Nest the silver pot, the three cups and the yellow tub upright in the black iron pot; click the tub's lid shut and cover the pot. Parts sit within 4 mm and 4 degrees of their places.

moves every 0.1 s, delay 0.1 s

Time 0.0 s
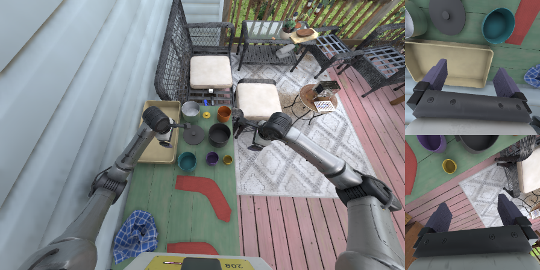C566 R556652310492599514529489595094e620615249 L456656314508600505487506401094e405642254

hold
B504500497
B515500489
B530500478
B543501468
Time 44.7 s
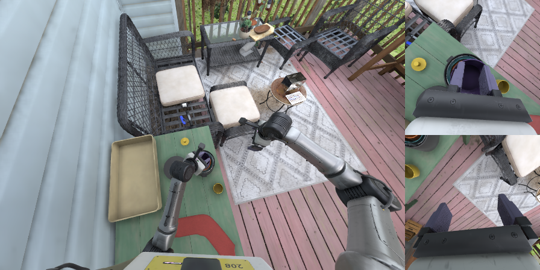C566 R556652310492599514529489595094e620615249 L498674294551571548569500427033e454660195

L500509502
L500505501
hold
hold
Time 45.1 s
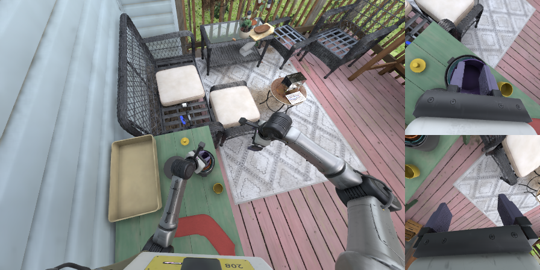C566 R556652310492599514529489595094e620615249 L498677295551571548569500427033e454660195

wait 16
L500501500
L500506500501500500500
L499513499
L499522499
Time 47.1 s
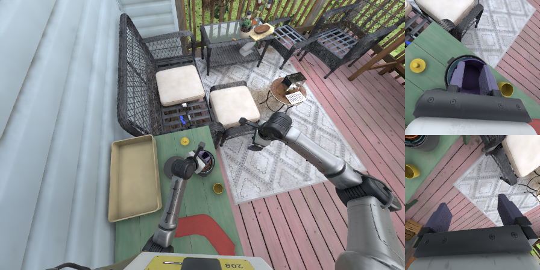C566 R556652310492599514529489595094e620615249 L498679295551571549569500427033e453660194

L500530500
L500535500
L500535500e491502501
L500528500
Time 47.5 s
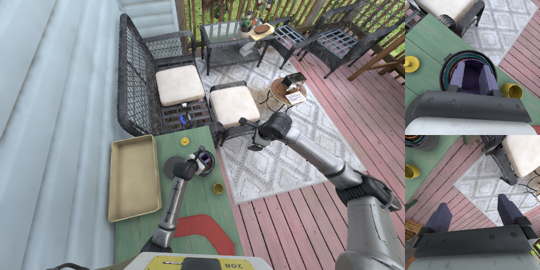C566 R556652310492599514529489595094e620615249 L498692295551571549569500427033e451660194

L500520500
L500512500
L500506500
L499502500
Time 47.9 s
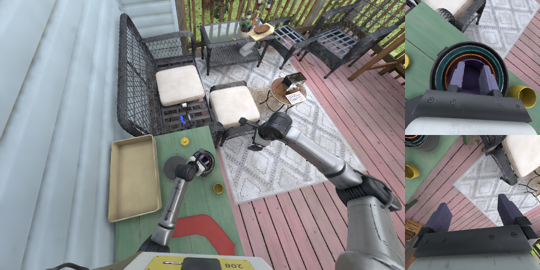C566 R556651310492599514529489595094e620615249 L498699295551571549569500427033e450661195

L500501500500500500494
hold
hold
hold
hold
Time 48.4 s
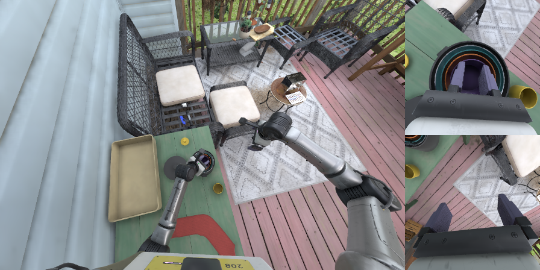C566 R556652310492599514529489595094e620615249 L498699295551571549569500427027e450661195

hold
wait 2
R494506492499500500460 L500489500
R487513483498501499460 L499477500
R480522472498502499460 L495467503
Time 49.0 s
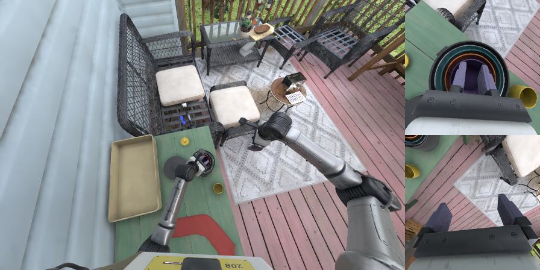C566 R554653308492599513529490595094e619617249 L498696295551570549569500427027e451661194

R475526467497502499500 L489463509500500500508e497501508
R473529464497502498460 L479468519501499499500e489503517
R472528464497502498460 L469479527501498498500
R472529463497502499460 L463487531502498498500
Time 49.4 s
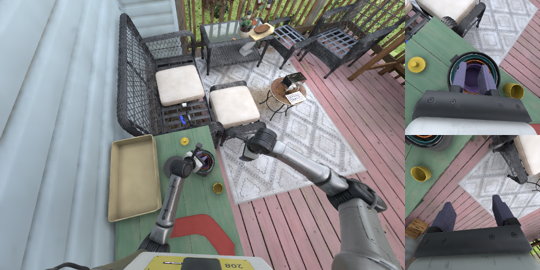C566 R544664294495599510532492594066e614625245 L492683300551570550569500428027e448661200

R473529463496502499460 L462490532502498498500
R473529463496502498460 L462491532501498499500
R473528463496502498460 L461491533501498499500e477500528
R474529464497501499466 L461490533502498498500e476499527
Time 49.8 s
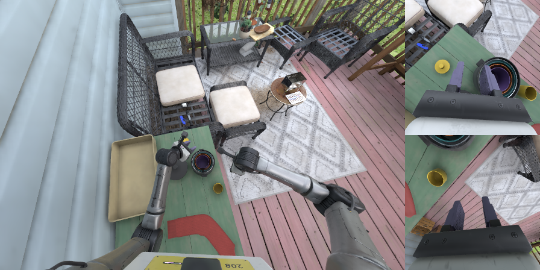C566 R533676278498600505535496594030e607635241 L476678313552568553571500430035e439662211

R474530465498501499500 L462491532502497498500e478497526
R474532466498501499500 L465492530
R476533468498501499500 L468492527502498499500
R481536475 L475494521
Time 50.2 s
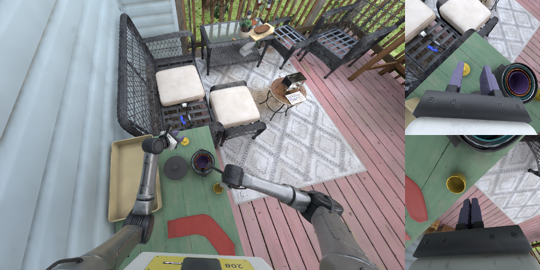C566 R522690263500600501536499593000e598644235 L460675327551565556573500432035e430661222

R488537482499501500500 L484496513501499499500
R495530491 L492498506
R499520498500500500500 L498499502
R500511500
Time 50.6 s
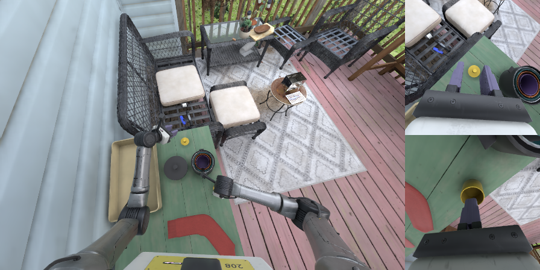C566 R517703257500600500537500593000e594648231 L454673331552564557574500433035e428660225

hold
R500501500
hold
hold
hold
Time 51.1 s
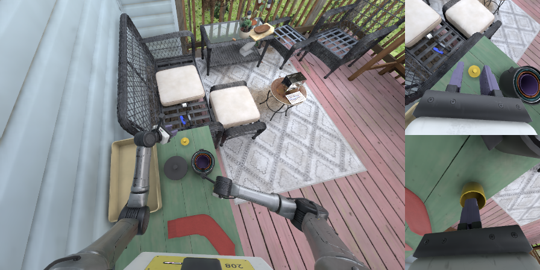C566 R517705257500600500537500593000e594648231 L454673331552564557574500433035e428660225

R501505500
R501510500
R501512500
R500510500500500500516
R500507501
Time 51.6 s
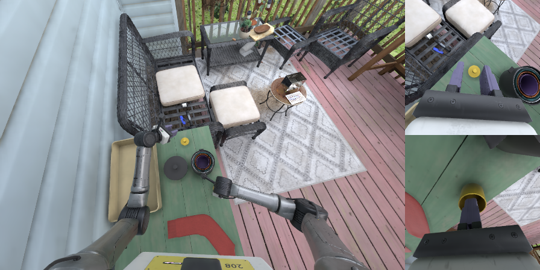C566 R518709257500600500537500593000e594648231 L454673331552564557574500433035e428660225

R500504500
R500502500
hold
hold
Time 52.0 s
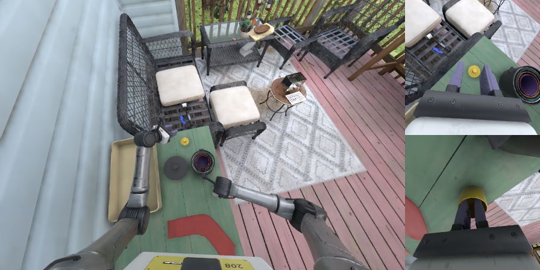C566 R518711257500600500537500593013e593649230 L454673331552564557574500433035e428660225

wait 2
R500489500
R500477500
R500462501
R500454501
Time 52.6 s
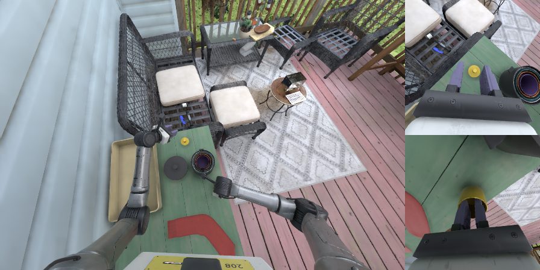C566 R518704257500600500537500593013e595647232 L454673331552564557574500433035e428660225

R497450504
R494452509e499488529
R486463521e492482545
R479476534e481485546
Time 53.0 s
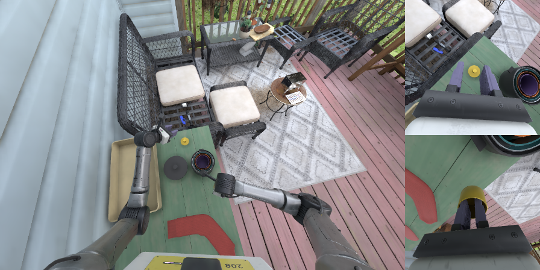C566 R516684260500600500537500593013e595642243 L454673331552564557574500433035e428660225

R474488542
R472495543
R473498544
R474499543
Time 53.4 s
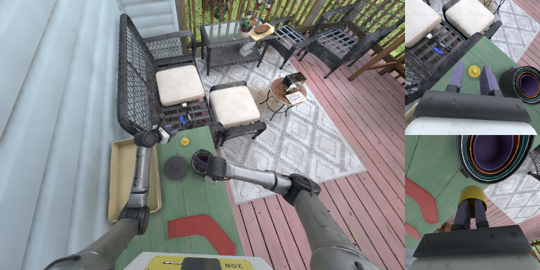C566 R505679277500600500537500593013e582639257 L454673331552564557574500433035e428660225

R477501537
R481504529
R489509518
R495512508
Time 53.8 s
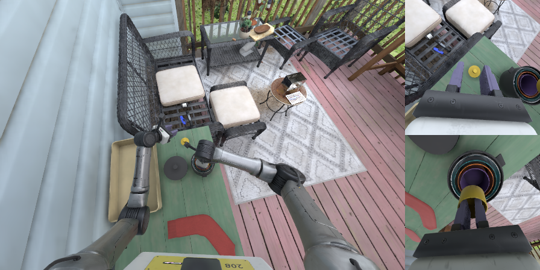C566 R496681291500600500537500593013e572637263 L454673331552564557574500433035e428660225

R499509502
R500504501
hold
hold
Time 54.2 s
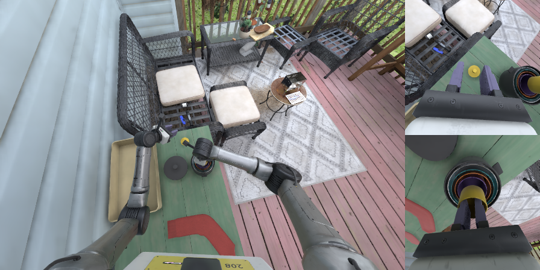C566 R495684293500600500537500593013e571638263 L454673331552564557574500433035e428660225

hold
R501506499
R501513499
R501522499
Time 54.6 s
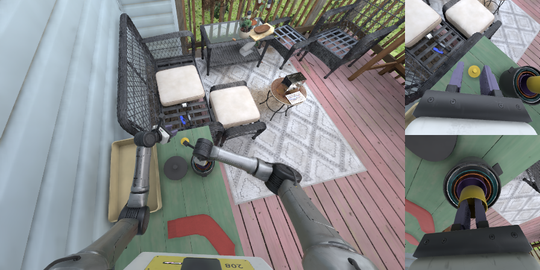C566 R496686292500600500537500593013e572638262 L454673331552564557574500433035e428660225

R500530499
R500534499
R500533500
R500527500
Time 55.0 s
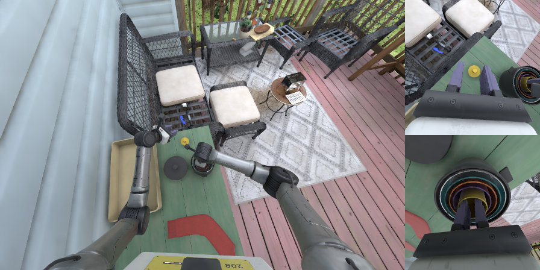C566 R496699292500600500537500593013e569641259 L454673331552564557574500433035e428660225

R500520500
R500512500
R500506500e498504495
R500502500
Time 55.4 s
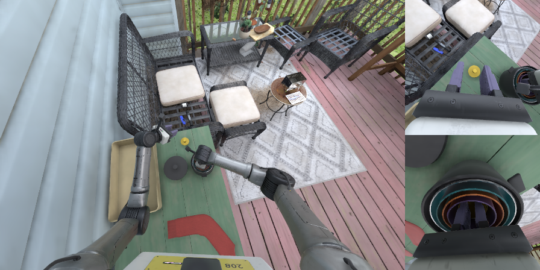C566 R496706292500600500537500593013e568643258 L454673331552564557574500433035e428660225

hold
hold
R500501500500500500495
hold
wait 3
